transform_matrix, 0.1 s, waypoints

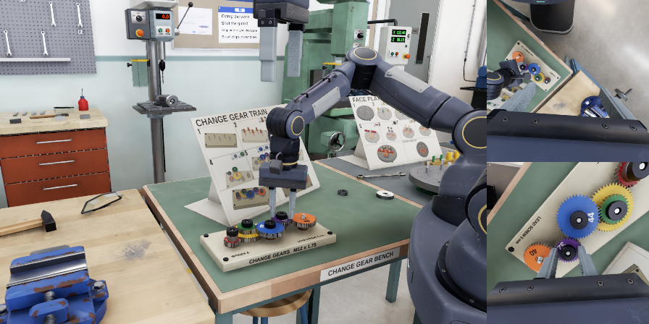R 470 -45 66, 0 0 -100, 98 21 0, 34. L 402 193 417, 0 0 -100, 0 100 0, 110. Base. Camera 206 765 449, 40 -87 -29, -91 -42 1
right matrix: -0.212 0.977 -0.002 0.470 0.977 0.212 -0.003 -0.045 -0.002 -0.003 -1.000 0.066; gripper: 0.034
left matrix: -1.000 0.000 -0.002 0.402 0.000 1.000 0.000 0.193 0.002 0.000 -1.000 0.417; gripper: 0.110
base: 0.000 0.000 0.000

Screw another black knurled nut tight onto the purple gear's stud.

right matrix: -0.626 0.780 -0.002 0.470 0.780 0.626 -0.004 -0.045 -0.002 -0.003 -1.000 0.066
left matrix: -1.000 0.000 -0.001 0.402 0.000 1.000 0.000 0.193 0.001 0.000 -1.000 0.417
